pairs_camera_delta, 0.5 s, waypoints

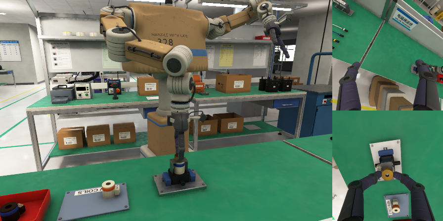R 43 145 674, 0 97 26, 9 25 -96, 24, tips 0 -21 146, 0 20 146. L 506 -271 894, 10 90 -42, -73 -21 -65, 126, tips 0 75 146, 0 -74 147. Base. Camera 419, 0 -97 -25

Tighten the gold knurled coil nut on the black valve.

R: position x=+0 y=-1 z=-1 rotation rx=-0.4 ry=-45.1 rz=-11.9 grip=+15 thumb thumb_x=+0 thumb_y=-7 thumb_z=+0 index index_x=+0 index_y=+8 index_z=+0 | L: position x=+0 y=+0 z=+0 rotation rx=+0.0 ry=+0.0 rz=-0.1 | base forward=+0 left=+0 turn_left=+0.0
